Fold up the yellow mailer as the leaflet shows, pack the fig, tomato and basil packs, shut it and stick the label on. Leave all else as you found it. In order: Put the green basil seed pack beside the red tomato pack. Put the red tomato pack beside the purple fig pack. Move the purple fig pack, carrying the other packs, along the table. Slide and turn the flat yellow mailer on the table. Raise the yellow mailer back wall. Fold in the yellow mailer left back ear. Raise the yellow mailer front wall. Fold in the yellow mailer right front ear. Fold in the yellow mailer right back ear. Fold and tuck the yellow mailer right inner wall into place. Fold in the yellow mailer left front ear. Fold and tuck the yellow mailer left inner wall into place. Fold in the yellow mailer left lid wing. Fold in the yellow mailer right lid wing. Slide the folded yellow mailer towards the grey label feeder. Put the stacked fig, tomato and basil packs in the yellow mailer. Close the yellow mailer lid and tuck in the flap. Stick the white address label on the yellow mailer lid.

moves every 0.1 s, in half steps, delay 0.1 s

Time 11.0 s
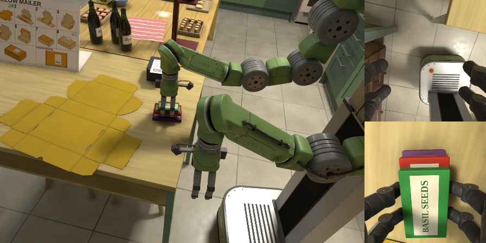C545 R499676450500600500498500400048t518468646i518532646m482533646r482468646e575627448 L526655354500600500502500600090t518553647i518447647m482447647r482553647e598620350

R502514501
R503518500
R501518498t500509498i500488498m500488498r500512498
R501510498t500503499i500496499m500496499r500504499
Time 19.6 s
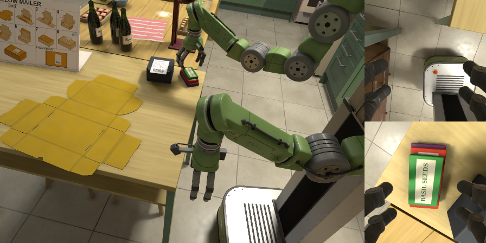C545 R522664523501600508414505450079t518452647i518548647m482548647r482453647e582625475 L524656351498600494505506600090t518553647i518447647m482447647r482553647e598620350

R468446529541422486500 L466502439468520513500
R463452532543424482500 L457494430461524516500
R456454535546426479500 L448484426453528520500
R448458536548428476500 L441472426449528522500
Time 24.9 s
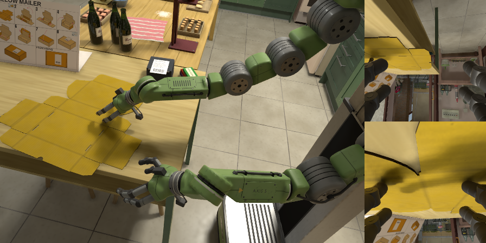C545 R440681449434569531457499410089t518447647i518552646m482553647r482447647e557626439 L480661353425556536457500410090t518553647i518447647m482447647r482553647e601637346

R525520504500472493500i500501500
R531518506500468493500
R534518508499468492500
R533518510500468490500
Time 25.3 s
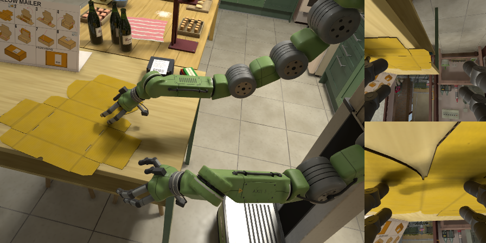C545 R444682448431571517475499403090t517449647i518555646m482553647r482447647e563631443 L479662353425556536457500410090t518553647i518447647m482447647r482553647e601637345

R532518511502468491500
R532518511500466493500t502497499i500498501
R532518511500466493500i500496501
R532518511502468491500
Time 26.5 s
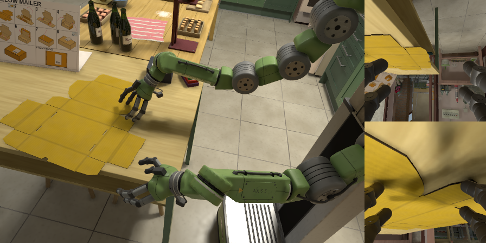C545 R459682450444578474543500410092t518442646i518550647m482553647r482447647e570636455 L480661353425556536457500410090t518553647i518447647m482447647r482553647e601637346

R526516492502474494500t501506501i500502500
Rt500507501i500504500
Rt500507500i500505499
Rt501508500i500505499
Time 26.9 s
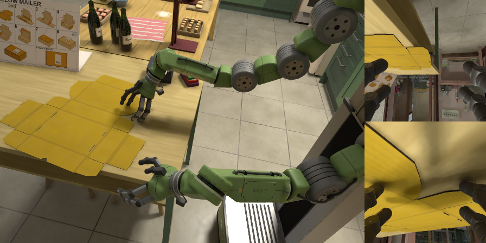C545 R462682449449580468555501416091t518443647i518550647m482553647r482447647e570635456 L480661353425556536457500410090t518553647i518447647m482447647r482553647e601637346

R508516499500498497500t501508500i500505499
Ri500506500
R508498493t501509501i500494501m500495500r500505500 Lt500492500i500505500m500505500r500495500
R507468488t500514501i500488501m500489500r500511500 Lt500486500i500510500m500510500r500490500
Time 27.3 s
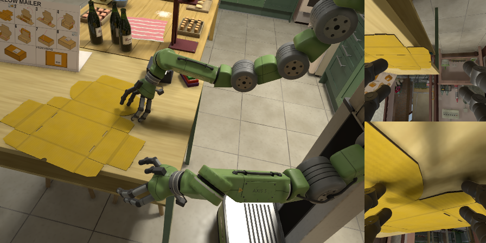C545 R462682449450580468555501417090t518446646i518552646m482553647r482447647e569635456 L479661353425556536457500410090t518553647i518447647m482447647r482553647e601637346

R499434474t500512500i500488500m500488500r500512500 Li500511500m500511500r500489500
R492414454t500507500i500489500m500488500r500512500 Li500511500m500511500r500489500
R493430452t500503500i500488500m500488500r500512500 Li500512500m500512500r500488500
R496464475t500503500i500488500m500488500r500512500 Lt500498500i500512500m500512500r500488500
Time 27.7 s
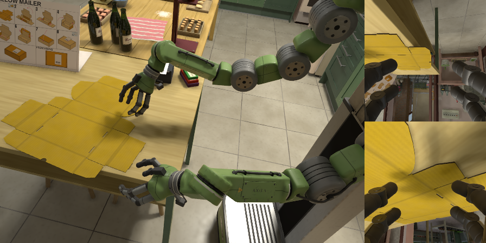C545 R461669442450580467555500417063t518460647i518538647m482539647r482461647e568632454 L479662353425556536457500410064t518540647i518460647m482460647r482540647e601637346

Rt500508500i500488500m500488500r500512500 Lt500493500i500512500m500512500r500488500
R502500501t500512500i500494500m500494500r500510500 Lt500488500i500512500m500512500r500488500
Rt500512500i500494500m500494500r500505500 Lt500488500i500506500m500506500r500494500
Rt500503499i500493499m500494499r500505499 Lt500498499i500503499m500503499r500497499
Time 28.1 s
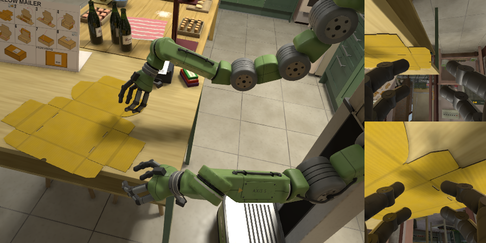C545 R461667440451580467555500417040t518470647i518526647m482527647r482475647e567631453 L479662353425556536457500410040t518530647i518474647m482474647r482526647e601637346

Rt500511497i500480494m500479494r500520494 Lt500491498i500515496m500515496r500485496
Rt500502500i500498500m500498500r500501500 Lt500496500i500502500m500502500r500498500 B500501499
Rt500511497i500490496m500489496r500511496 Lt500493499i500508498m500508498r500492498 B498507490
Rt500499501i500509502m500509502r500491502 Lt500500501i500494502m500494502r500506502 B494517474
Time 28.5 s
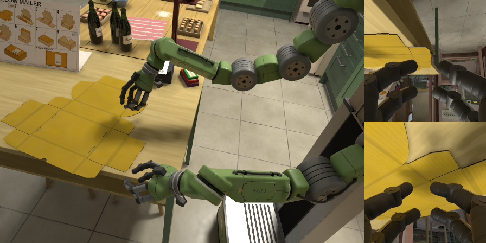C545 R461667441450580467555500417022t518478646i518515645m482516645r482484645e567631453 L479662353425556536456500410025t518523646i518482646m482482646r482518646e601637345

Ri500508502r500493502 Li500495501m500495501r500505501 B490529457
Rm500509503 B488539445
B486544438
B486543438
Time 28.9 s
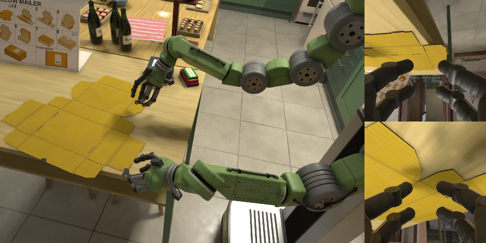C545 R472667451446580474543500410028t518477646i518522647m482522646r482478646e578631449 L479661362431556546444500417029t518523647i518478646m482478646r482523646e599637339

B488539443
B491531455
B494520471
B498507488
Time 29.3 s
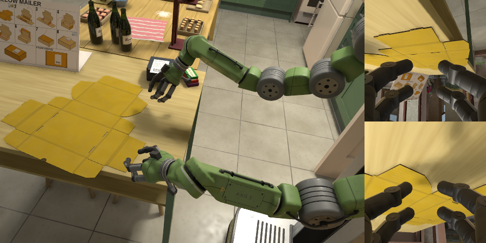C545 R486667460443581483529500404029t518477646i518523647m482523647r482478646e591631442 L479662371439556556432500427030t518523647i518477646m482477646r482523646e594637329

hold
hold
hold
hold
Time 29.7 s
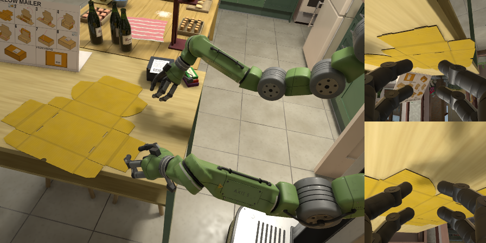C545 R487667462443580483528500404029t518477646i518523647m482523647r482478646e593631442 L479662373440556557431500427030t518523647i518477646m482477646r482523646e593637329

hold
hold
hold
hold
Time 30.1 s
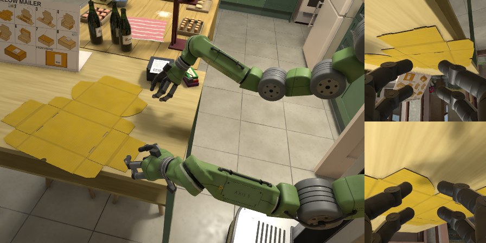C545 R487667461443580484528500404029t518477646i518523647m482523647r482478646e593631441 L479662372440556557431500427030t518523647i518477646m482477646r482523646e593637328

hold
R510496500490514503500 L494506495511490496500
R517494498482526504500 L484512491521480488500
R520496497479532504500 L481514488525476486500
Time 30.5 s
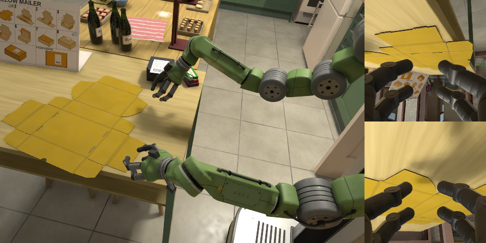C545 R488667461441579484521496402029t518477646i518523647m482523647r482478646e594632441 L478663372438555557435506424030t518523647i518477646m482477646r482523646e593637328

R518494499479532504500 L481514488525474486500
R520496500479532504500 L481516488524474488500
R518496499478532506500 L480514490526476489500
R520498497476530505500 L482516491527476488500
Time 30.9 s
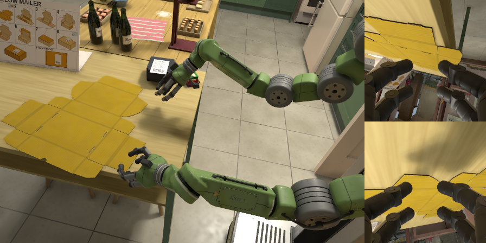C545 R492666461435575487497480402029t518477646i518523647m482523647r482478646e601636439 L473666370433551555452526416030t518523647i518477646m482477646r482523646e592638328

R520496497478530503500 L480516490525476486500
R520496497479532504500 L480514490524476488500
R520494497479532504500 L481514488524474488500
R520496497478530506500 L483516490524474488500
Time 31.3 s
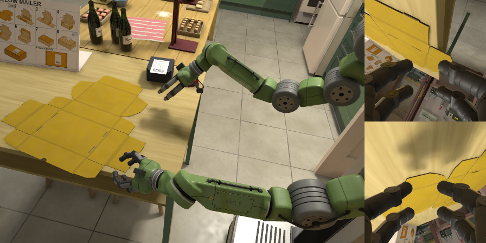C545 R496665461430571491476464410029t518477646i518523647m482523647r482478646e607639436 L468670368428547552471547417030t518523647i518477646m482477646r482523646e590638328

R518496499478530506500 L482514491524476488500
R518496499479532504500 L482514491525476486500
R518496499479532504500 L480514490525476486500
R520496497479530504500 L480514490524476488500
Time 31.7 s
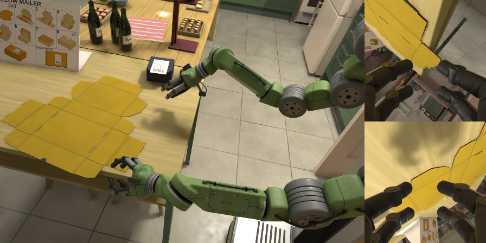C545 R499664461426567497457449425029t518477646i518523647m482523647r482478646e614642433 L463673365424545546492564424030t518523647i518477646m482477646r482523646e588638329

R520496497479530504500 L482514491524474488500
R518494499479532504500 L482516491525474486500
R518494499479532504500 L482514491525476486500
R517496498478532506500 L480516493524476488500
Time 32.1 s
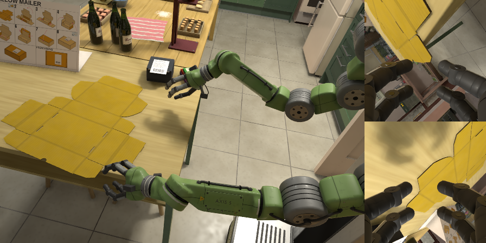C545 R503663461424564504444437446029t518477646i518523647m482523647r482478646e619643430 L458676363420545540512577438030t518523647i518477646m482477646r482523646e585637329

R518496496478532506500 L481516496524476488500
R520494497479530504500 L481518498524476488500
R518496499479530504500 L479520502524476488500
R517496498479532504500 L480524507525474486500
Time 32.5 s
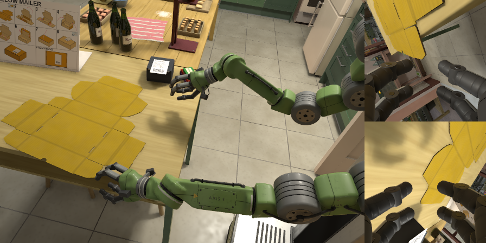C545 R507662461423563512437428471029t518477646i518523647m482523647r482478646e624644427 L454681362418545534529585456030t518523647i518477646m482477646r482523646e581636330

R517496498478532503500 L479526512525474486500
R518494499478532503500 L479526514525476486500
R517494498481530506500e505500496 L481526516524478488500e460470517
R511498498488518503500 L488514509515486494500
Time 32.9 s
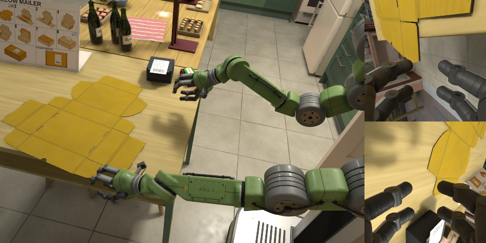C545 R510661461425563520435424499029t518477646i518523647m482523647r482478646e627644425 L448687365417548528544588480030t518523647i518477646m482477646r482523646e573632333

hold
hold
R503498500
hold
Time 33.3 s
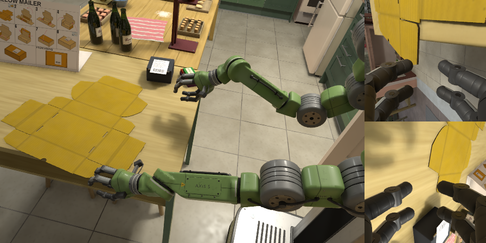C545 R511662461426564521436423506029t518477646i518523647m482523647r482478646e628645424 L447688366417548527546588486030t518523647i518477646m482477646r482523646e570629335

hold
hold
L501498498
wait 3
L489498504
L473498510t500497500i500503500m500503500r500497500
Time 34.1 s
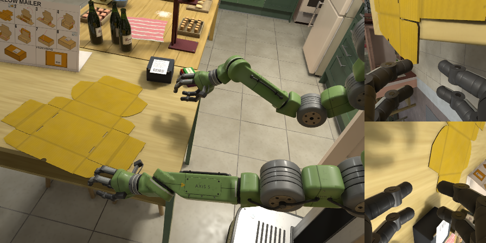C545 R511662461426564521436423505029t518477646i518523647m482523647r482478646e628645424 L447688365417548527546588485030t518523647i518477646m482477646r482523646e570629335

L466498512t500494500i500505500m500505500r500495500
L468496513e462490511
L469496512t500494500i500505500m500505500r500495500
L473496510t500495500i500505500m500505500r500495500
